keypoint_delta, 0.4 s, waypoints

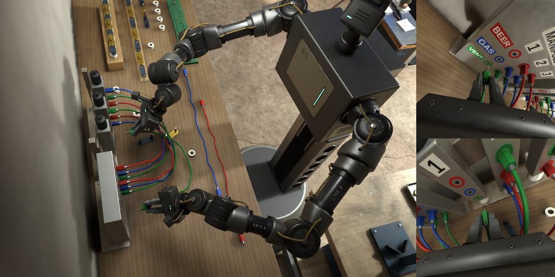R -157 1115 643, -58 77 -26, -14 23 96, 16. L -81 1115 353, -79 60 10, -33 -56 76, 16. Base. Camera 2125, 9 87 49, 99 -10 0

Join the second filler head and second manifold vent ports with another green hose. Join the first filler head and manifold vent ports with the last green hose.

R476490465523530545524515514 L460486488548547519537527541 B500500500
